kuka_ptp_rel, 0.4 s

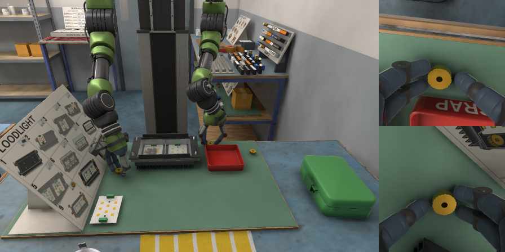R joints -6 12 48 38 -37 115, 515 -138 791, -5 -5 -100, -70 -71 7, 25, tips 0 -22 145, 12 21 147, -12 21 146. L joints -15 -7 71 -36 -78 -62, 355 203 790, 0 -7 -100, -1 100 -7, 26, tips 0 22 146, 12 -20 146, -12 -21 146. Torso joints 837. Base. Camera 1183 70 1347, -87 4 -50, 5 100 1

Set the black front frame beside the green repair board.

R: PTP_REL {A1 0.00, A2 -2.66, A3 7.84, A4 -3.69, A5 -4.21, A6 4.77}
R: GRIP(27.5)
R: SET_middle({middle_x 0.0, middle_y 1.3, middle_z 0.1})
L: PTP_REL {A1 -0.01, A2 -1.75, A3 5.61, A4 0.42, A5 -3.17, A6 -2.26}
L: GRIP(27.6)
L: SET_index({index_x 0.0, index_y -1.5, index_z 1.1})
L: SET_middle({middle_x 0.0, middle_y -1.1, middle_z 0.0})
